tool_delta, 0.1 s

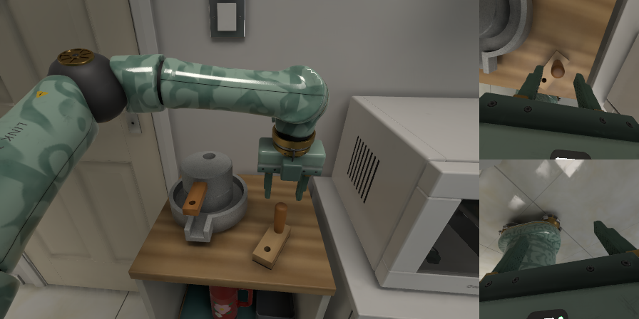R 392 625 -8, -12 97 -19, 85 0 -53, 110. L 89 299 374, 1 99 17, 100 0 -9, 52. Base. Head 32 30. Camera 1231, 0 51 86, 100 0 0

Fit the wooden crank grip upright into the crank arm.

L498499509 B500500500
